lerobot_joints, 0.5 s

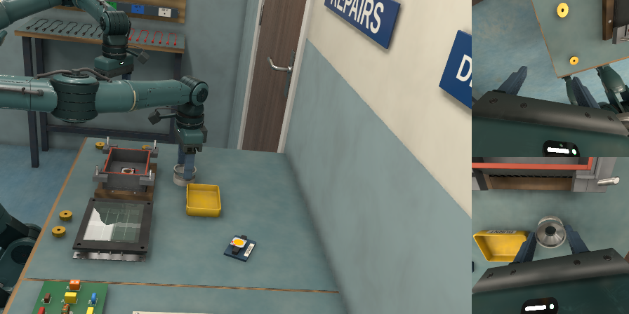R joints 89 6 -99 45 -84 83 -149, 604 -72 39, 0 0 -100, -13 99 0, 57. L joints 110 43 -106 111 103 -83 -153, 420 164 128, 0 -1 -100, -62 -79 0, 88. Torso joints 313. Base. Camera 456 -1119 623, 23 86 -45, 97 -19 13
{"right_j1.pos": 89.2, "right_j2.pos": 6.0, "right_j3.pos": -99.0, "right_j4.pos": 44.9, "right_j5.pos": -84.1, "right_j6.pos": 83.4, "right_j7.pos": -149.1, "right_grip.pos": 52, "left_j1.pos": 110.0, "left_j2.pos": 43.5, "left_j3.pos": -105.6, "left_j4.pos": 111.1, "left_j5.pos": 103.0, "left_j6.pos": -83.0, "left_j7.pos": -153.2, "left_grip.pos": 80, "t1.pos": 313.5, "forward.pos": 0.0, "left.pos": 0.0, "turn_left.pos": 0.0}

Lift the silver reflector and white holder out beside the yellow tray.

{"right_j1.pos": 88.9, "right_j2.pos": 6.2, "right_j3.pos": -99.2, "right_j4.pos": 45.3, "right_j5.pos": -84.3, "right_j6.pos": 82.9, "right_j7.pos": -148.9, "right_grip.pos": 65, "left_j1.pos": 110.0, "left_j2.pos": 43.6, "left_j3.pos": -105.6, "left_j4.pos": 111.2, "left_j5.pos": 103.0, "left_j6.pos": -83.0, "left_j7.pos": -153.3, "left_grip.pos": 80, "t1.pos": 313.3, "forward.pos": -0.1, "left.pos": -0.1, "turn_left.pos": 0.0}
